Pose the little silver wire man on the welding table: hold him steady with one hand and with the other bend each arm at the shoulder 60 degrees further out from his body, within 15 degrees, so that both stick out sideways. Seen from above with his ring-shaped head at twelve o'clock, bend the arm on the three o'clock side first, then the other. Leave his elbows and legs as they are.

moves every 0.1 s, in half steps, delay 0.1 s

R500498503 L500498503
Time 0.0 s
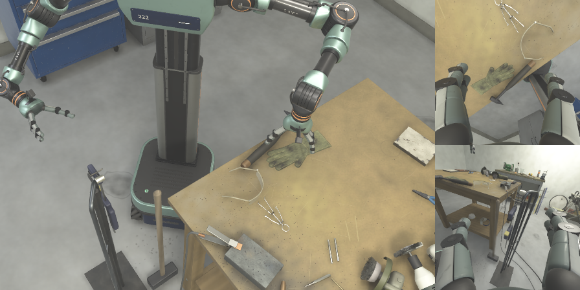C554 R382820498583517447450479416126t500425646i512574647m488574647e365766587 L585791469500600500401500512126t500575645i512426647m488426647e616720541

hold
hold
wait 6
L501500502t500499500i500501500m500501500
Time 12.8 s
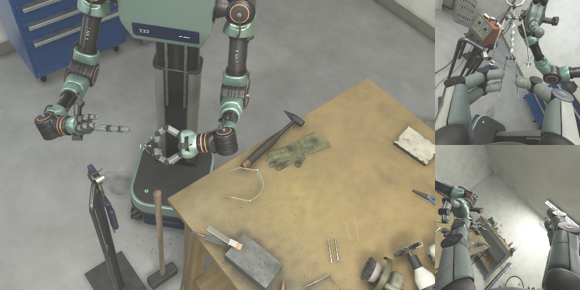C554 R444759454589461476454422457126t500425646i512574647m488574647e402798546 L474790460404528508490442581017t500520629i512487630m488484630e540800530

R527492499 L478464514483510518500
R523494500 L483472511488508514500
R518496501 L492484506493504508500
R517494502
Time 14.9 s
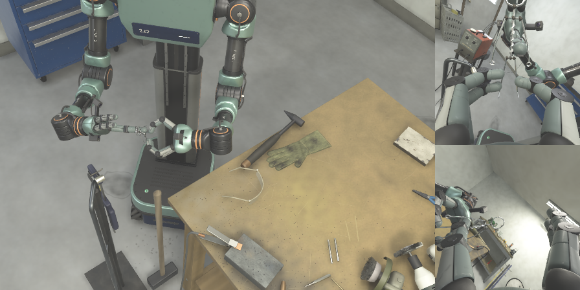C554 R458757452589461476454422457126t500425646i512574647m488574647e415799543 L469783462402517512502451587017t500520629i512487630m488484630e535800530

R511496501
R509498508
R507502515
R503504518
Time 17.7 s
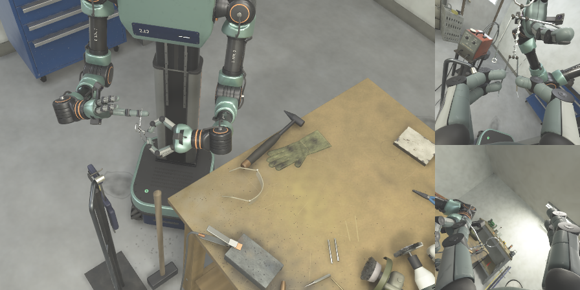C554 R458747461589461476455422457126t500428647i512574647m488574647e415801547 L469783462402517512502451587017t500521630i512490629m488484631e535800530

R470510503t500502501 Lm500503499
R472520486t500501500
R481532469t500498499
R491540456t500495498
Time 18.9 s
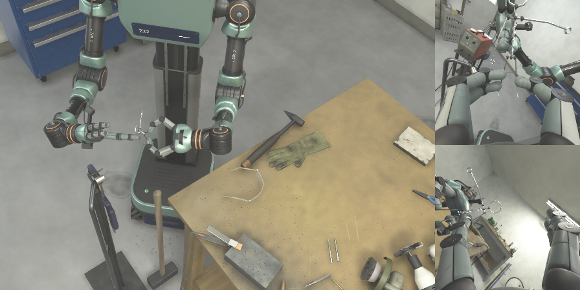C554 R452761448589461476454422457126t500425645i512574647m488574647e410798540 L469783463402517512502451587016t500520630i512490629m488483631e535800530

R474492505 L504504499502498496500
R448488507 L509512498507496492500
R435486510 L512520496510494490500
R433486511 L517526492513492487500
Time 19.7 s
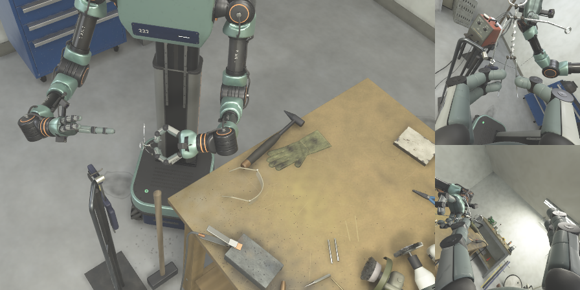C554 R433757450589462476455422457126t500425645i512574647m488574647e394794542 L474791460405530507488441580016t500520630i512490629m488483631e540800530

L543536487522482476500
L545532486523480477500
L547526486522480476500
L549520488522480476500
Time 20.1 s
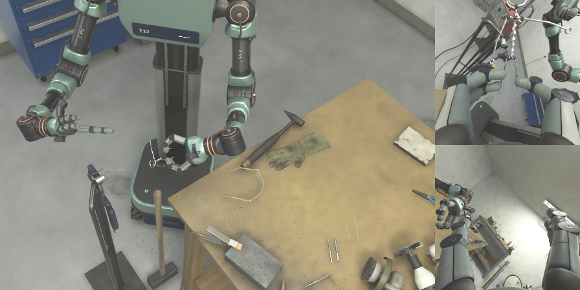C554 R432757450589461476455422457126t500425645i512574647m488574647e393794542 L484801456412547500464432564016t500520630i512490629m488483631e546800530

L550512489520478477500
L553508490519478478500
L555504490519476478500
L557502489517476477500
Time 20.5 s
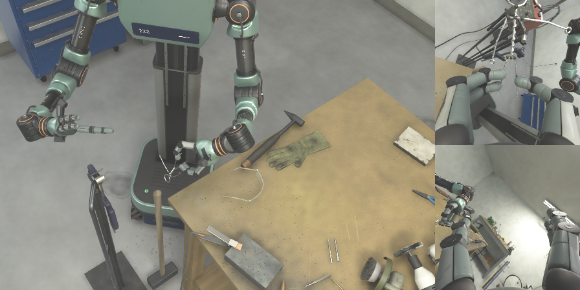C554 R432757450589461476455422457126t500425645i512574647m488574647e393794542 L494804453420560496446431549016t500520630i512490629m488483631e553798529

L558498491517476477500m500505498
L560498492517474477500
L561498491516474478500
L564498491514474479500
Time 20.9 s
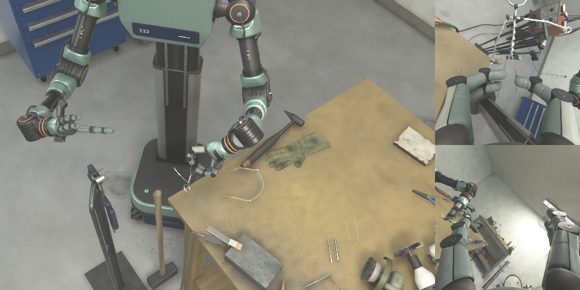C554 R432757450589461476455422457126t500425645i512574647m488574647e393794542 L509805450434575490426438525016t500520630i512490629m488483631e560795527

L565500493514472479500
L566502494514472479500
L568504496511472479500
L569506495511470479500
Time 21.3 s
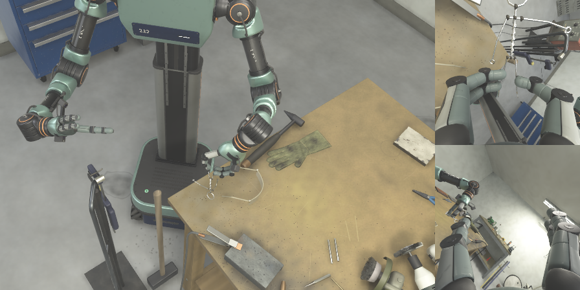C554 R432757450589461476455422457126t500425645i512574647m488574647e393794542 L523805448449585487414449503016t500520630i512490629m488483631e568792525

L568510496510470480500
L570514496509470478500
L574522498509470478500
L573528500507470480500
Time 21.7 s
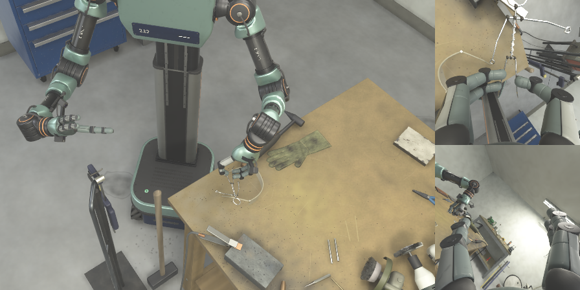C554 R432757450589461476455422457126t500425645i512574647m488574647e393794542 L539808446466593483409464479016t500520630i512490629m488483631e575789526

L573538500504468479500
L573544500503470480500
L574550498501470479500
L574560498501468479500
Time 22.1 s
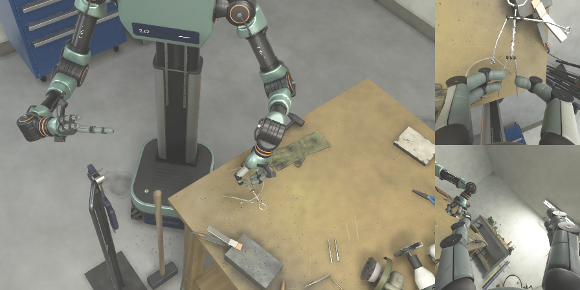C554 R432757450589461476455422457126t500425645i512574647m488574647e393794542 L555818445485597481412478458016t500520630i512490629m488483631e580787529

L573568500503468480500
L568574500505472484500t500498499
L556582497510478487500
L540582492515484493500
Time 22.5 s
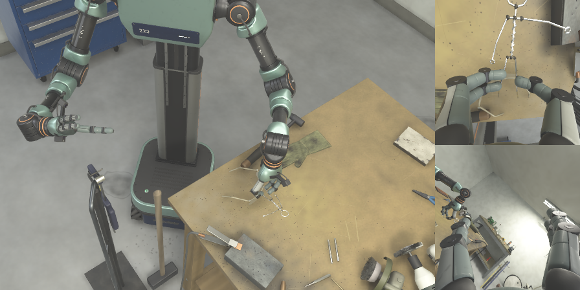C554 R432757450589461476455422457126t500425645i512574647m488574647e393794542 L571833445501599483422491439016t500520630i512490629m488483631e581788533

L521570491516490501500
L508558494515496503500
L500544497512498503500
L499530498508500501500
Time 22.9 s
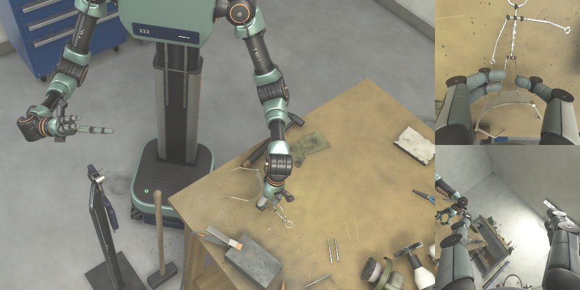C554 R432757450589461476455422457126t500425645i512574647m488574647e393794542 L576848443502600496426498433016t500520630i512490629m488484631e574790526

L500522503506500501500
L500516503504500502500
L498506501
Lt500497499m500504498
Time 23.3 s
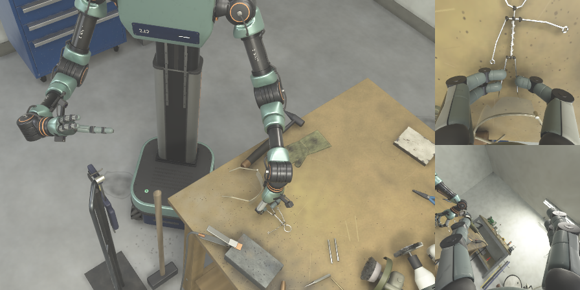C554 R432757450589461476455422457126t500425645i512574647m488574647e393794542 L576853443501600500426500433016t500520630i512490629m488484631e571789523

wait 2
Lt500499499m500502499
Lt500501500m500501500
Lt500502500i500498500m500499500
Lt500503500i500497500m500497500
Lt500504500i500495500m500496500
L500500503t500507500i500488500m500491500
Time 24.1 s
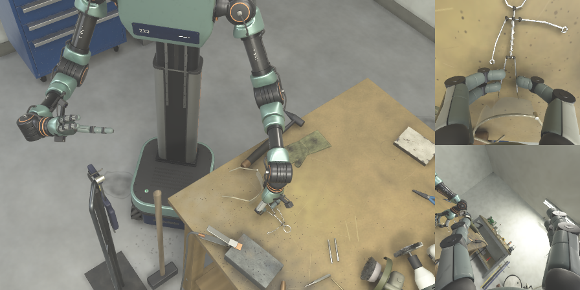C554 R432757450589461476455422457126t500425645i512574647m488574647e393794542 L575853443500600500426500433020t500522630i512488629m488482630e570789522

Lt500511501i500484502m500487501
Lt500508501i500480502m500490501
Li500489501m500494500
hold
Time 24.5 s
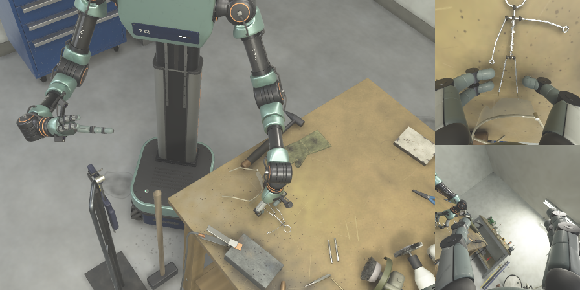C554 R432757450589461476455422457126t500425645i512574647m488574647e393794542 L575853443500600500426500433045t500532631i512471630m488470631e570790522

hold
Lt500499499
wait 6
L496498501t500497500i500505500m500505500
L493500498
Lt500494500i500505500m500505500
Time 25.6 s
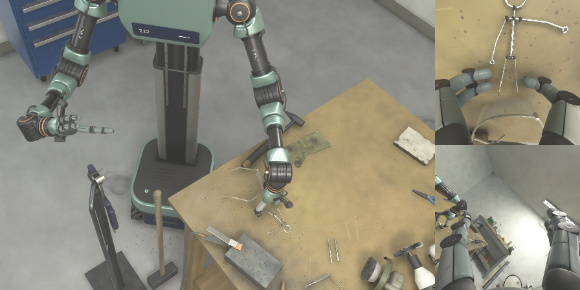C554 R432757450589461476455422457126t500425645i512574647m488574647e393794542 L575853443500600500426500433045t500532630i512469630m488470630e570790522

Li500505500m500505500
Lt500496499i500505500m500505500
Lt500497499i500505500m500505500
Lt500497500i500505500m500505500
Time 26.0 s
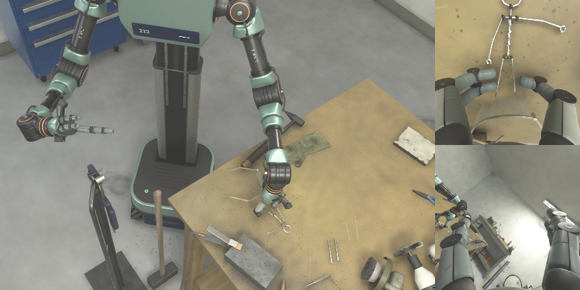C554 R432757450589461476455422457126t500425645i512574647m488574647e393794542 L575854442500600500426500433033t500526630i512476630m488476630e569790522

Li500505500m500505500
Lt500497500i500505500m500505500
Lt500496500i500505500m500505500
Lt500499500i500505500m500500501
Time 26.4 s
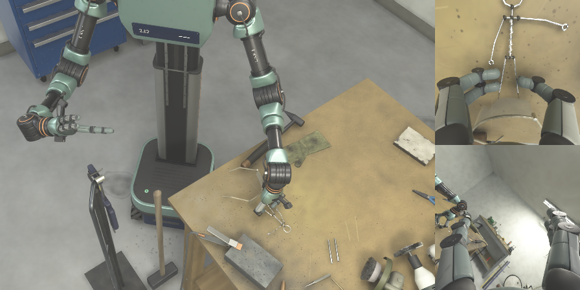C554 R432757450589461476455422457126t500425645i512574647m488574647e393794542 L575854442500600500426500433024t500523630i512482630m488482630e570790522

Lt500501500i500505500m500499500
L500498503i500505500
Lt500499499i500499500m500501499
L500492503t500494498i500501499m500504498
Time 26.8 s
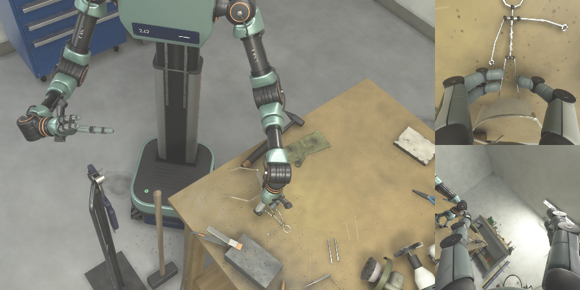C554 R432757450589461476455422457126t500425645i512574647m488574647e393794542 L575853442500600500426500433022t500523630i512487630m488482631e570790522

L500484503
L500478503497500500500i500502499
L500474503496500498500i500503499m500503500
L498468504493502498500
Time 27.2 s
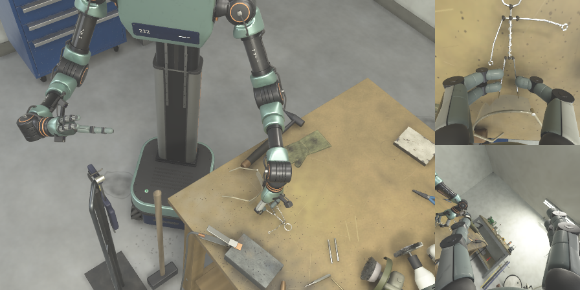C554 R432757450589461476455422457126t500425645i512574647m488574647e393794542 L575851442501600499426500433019t500520629i512486630m488483630e571790523

L497464502492502499500t500497499
L500476503494500499500i500503499m500503499
Lt500496499
hold
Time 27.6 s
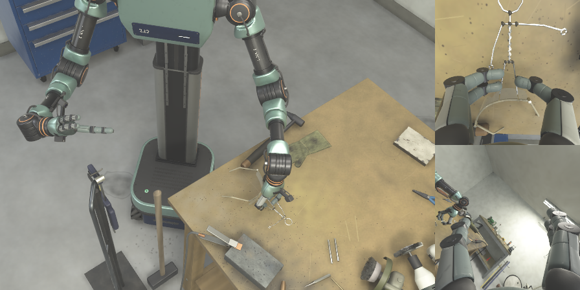C554 R432757450589461476455422457126t500425645i512574647m488574647e393794542 L575845442502600494425498434017t500520629i512487631m488484630e573790525

L498498501m500503499
hold
Li500503498
R501500504 L499484506494500499500
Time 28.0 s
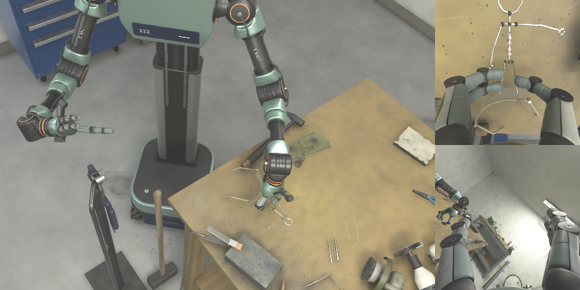C554 R432757450589461476455422457126t500425645i512574647m488574647e393794542 L575845442502600495425498433016t500519630i512487631m488485630e573789525

R504502502 L497460510488500497500
R506504501 L485438514483504498500
R506504501 L467424516484512502500
R506506501500498503500 L447420513487520510500
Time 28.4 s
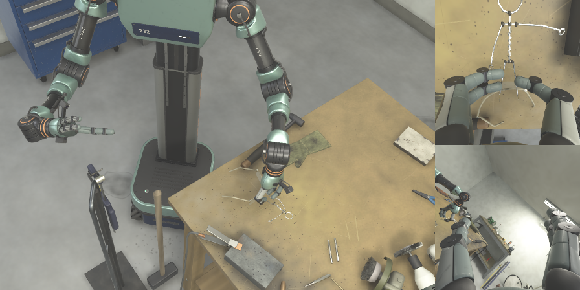C554 R433758450589461476455422457126t500425645i512574647m488574647e394794541 L572836444503599485424492436016t500519630i512487631m488485630e577789530

R506508501 L432424507492526516500
R507508500 L425432504496530518500i500503499
R509508498 L424436503497532520500
R510508500501500502500 L424442503497534522500
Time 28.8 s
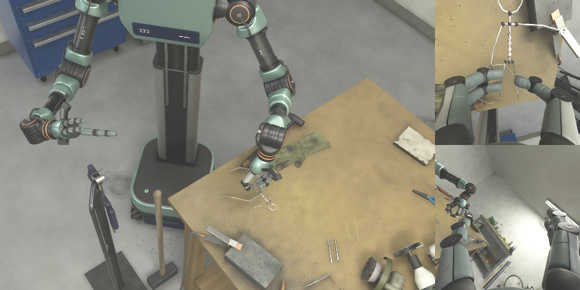C554 R435760449590462477456421457126t500425645i512574647m488574647e395794541 L558820445489597481414480453016t500519630i512487631m488485630e580788531

R510508503500500503500 L425450504497532522500
R510508503500498503500 L425458507496532521500
R511510501 L428466508493532520500
R512510499 L426470506491532522500
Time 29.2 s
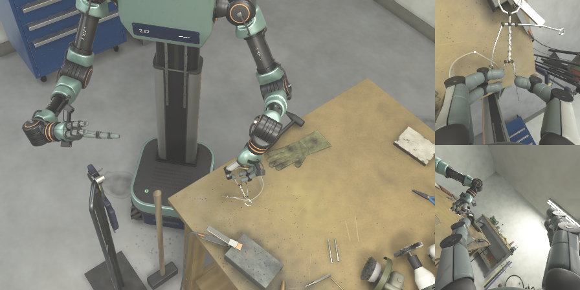C554 R437762449590464477457421456126t500425645i512574647m488574647e397795540 L543812446472594483410468472016t500519630i512487631m488485630e577788527

R513510500500500503500 L428478508491530522500
R516506501500498503500 L428482508490530520500
R517502502 L430486508489528521500
R516498501 L432488510487528523500
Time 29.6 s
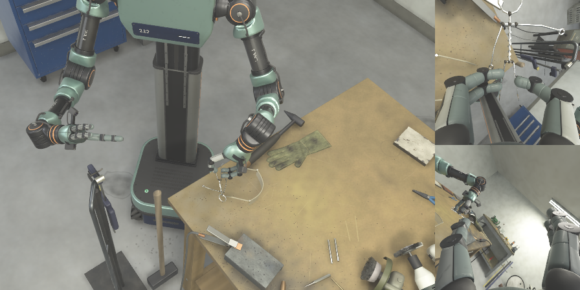C554 R440764448591465478459420456126t500425645i512574647m488574647e400795539 L525806447452586486413451498016t500519630i512487631m488485630e570791525

R516496501 L436492512489528521500
R516496501 L436494512486528521500
R514496502 L436494512484528522500
R512496503 L439496512484526522500
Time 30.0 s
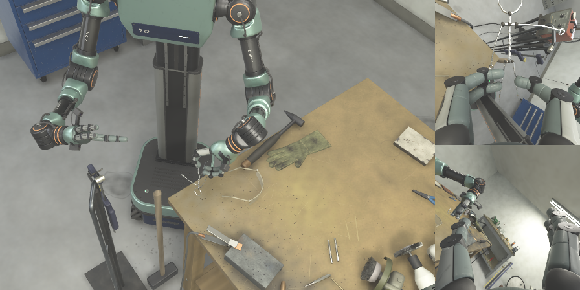C554 R443764448591465478459420456126t500425645i512574647m488574647e402796539 L512805449438578489422440518016t500519630i512487631m488485630e563794525

R512496503 L441496512483526521500
R513498500 L441496515481526522500
R511496501 L444496515480524523500
R510496503 L445492514480522523500
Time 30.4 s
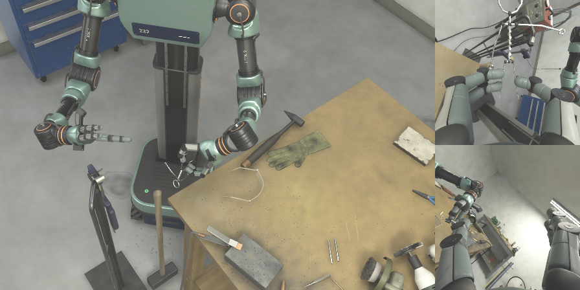C554 R446764448591465478459420456126t500425645i512574647m488574647e405796538 L497804452423564494440432542016t500519630i512487631m488485630e555797527

R510496503 L448488515481522522500
R510496500 L449484516480522523500
R508496501 L452480517478522524500
R508496501 L455474517478520524500
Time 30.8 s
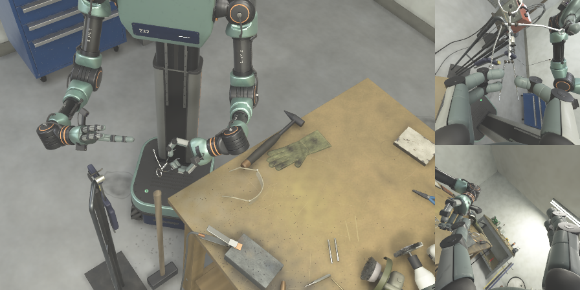C554 R448763447591465478459420456126t500425645i512574647m488574647e406796538 L487802454414551498457431558016t500519630i512487631m488485630e548799529

R510496503 L456466519477520523500
R507496502 L459462519477518523500
R507498502 L461456518478516524500
R507498502 L463456518478516524500
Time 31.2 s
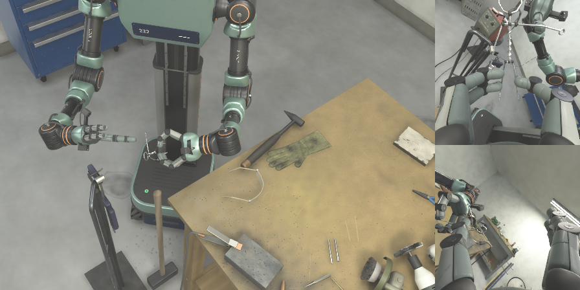C554 R450763447591465478459420456126t500425645i512574647m488574647e408796538 L477794458406534505482438576016t500519630i512487631m488485630e542800530

R507496502 L468454517477516523500
R507496502 L474460515482512519500
L481468512487508515500
R505498504 L487478510490506510500
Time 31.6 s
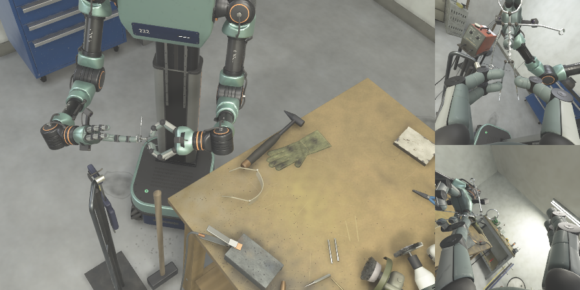C554 R451763447591465478459420456126t500425645i512574647m488574647e409796538 L470785461403520511499448586016t500519630i512487631m488485630e537800530

R507498502
L500494503
hold
hold
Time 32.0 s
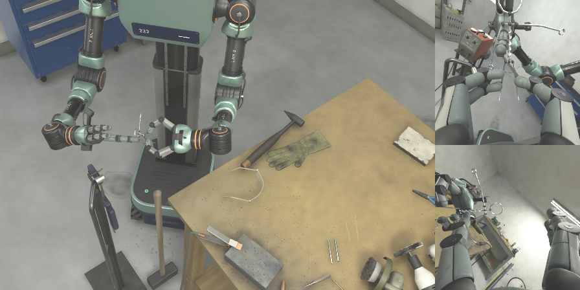C554 R452763447591465478459420456126t500425645i512574647m488574647e410797538 L469782462402518512502451587016t500519630i512487631m488485630e535800529

hold
R510494503501500502500
R518492504
R522494503
R521494501498500501500
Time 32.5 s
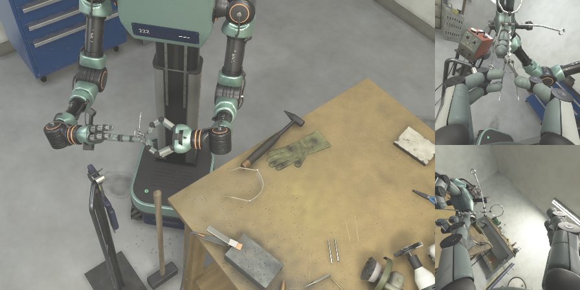C554 R454762447591466478459420455126t500425645i512574647m488574647e411797538 L469782462402518512502451587016t500519630i512487631m488485630e535800529

R518494501
R514494502
R511496501
R510498500
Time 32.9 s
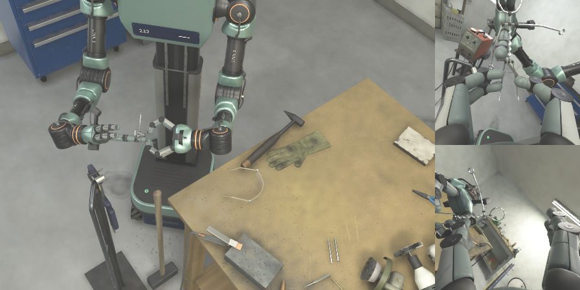C554 R458761447591466478460420456126t500425645i512574647m488574647e414797537 L469783462402518512502451587016t500519630i512487631m488485630e535800529

R508504501
R506510501
R503512498
R501510492 L500498503
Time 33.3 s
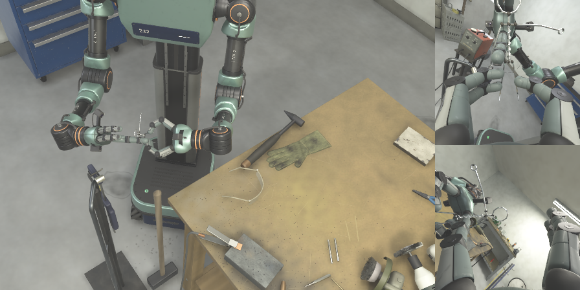C554 R460763446592466478460420456126t500425645i512574647m488574647e416797537 L469783462402518512502451587016t500519630i512487631m488485630e535800529

R500510490 Lt500496498i500505498m500502500
R501510489
R500510487 Li500508496m500504499
R501506484
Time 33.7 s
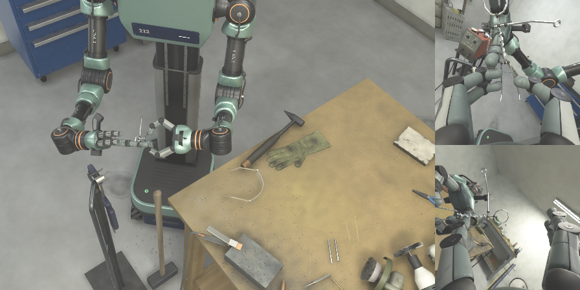C554 R460765444592466479460420455126t500425645i512574647m488574647e416796535 L469783461402518512501450587017t500518629i512484632m488484631e535800529

R499504483
R499502483
R497500482
R497496482t500501501
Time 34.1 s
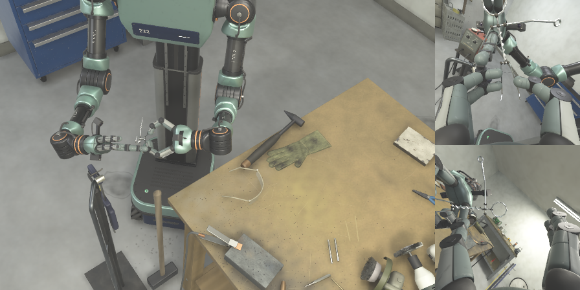C554 R460766441592466479460421454126t500424645i512574647m488574647e416795532 L469783461402518512501450587017t500518630i512484632m488485631e535800529

R498494484
R496492485t500503502
R496488485t500505502
R496486485t500506502
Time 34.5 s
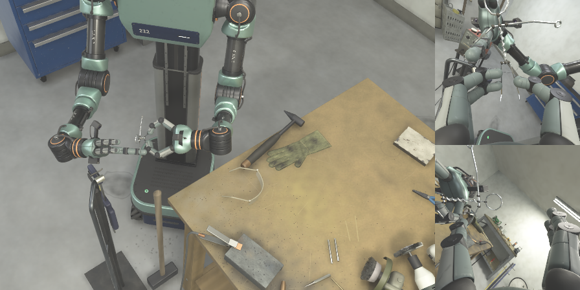C554 R459765437592466479460421454126t500421644i512574647m488574647e415793529 L469783461402518512501450587016t500518629i512485632m488485632e535800529

R496484488
R494484489t500507503
R495484491t500507503
R497484492t500508503
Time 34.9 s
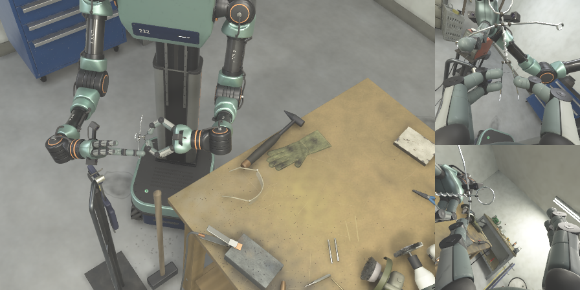C554 R458763435592466479460420455126t500422644i512574647m488574647e414791527 L469782461402518512502451587016t500518629i512485632m488484632e535800529

R499492498
R502500506t500508503
R503506510
R503508513
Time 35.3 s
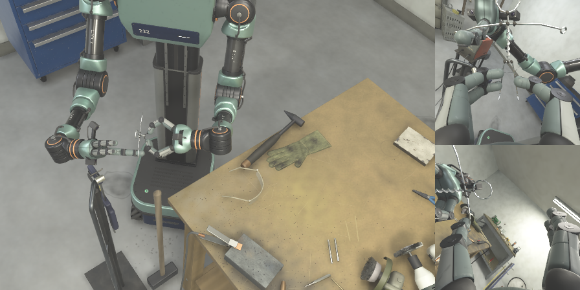C554 R458763435592466478460420455126t500427646i512574647m488574647e414791526 L469782462402518512502451587016t500519630i512486631m488484631e535800529

R501506512
R499506511t500501501 Lt500497499i500505497m500503498
R492504509t500496499
R483506508t500495498
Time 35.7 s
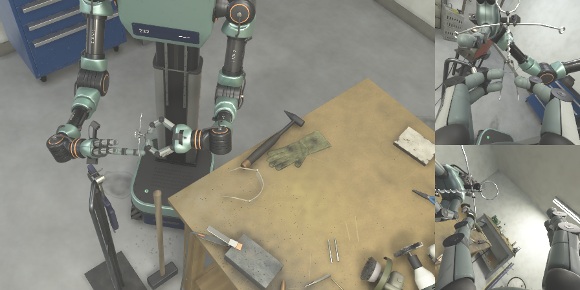C554 R458765437591466478460420456126t500430648i512574647m488574647e415792528 L469783462402518512502451587016t500519630i512487631m488485631e535800529

R476506508
R470504508
R470502508
R474502505
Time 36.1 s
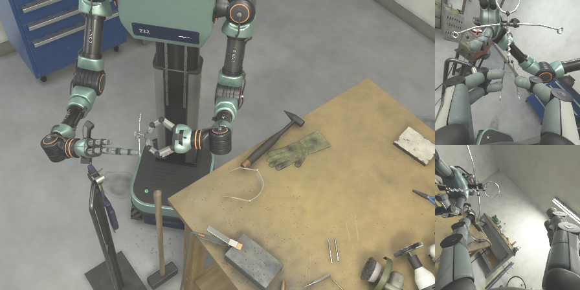C554 R453766438592466478460420456126t500425646i512574647m488574647e411792529 L469783462402518512502451587016t500519630i512487631m488485630e535800529

R484502505
hold
hold
hold
hold
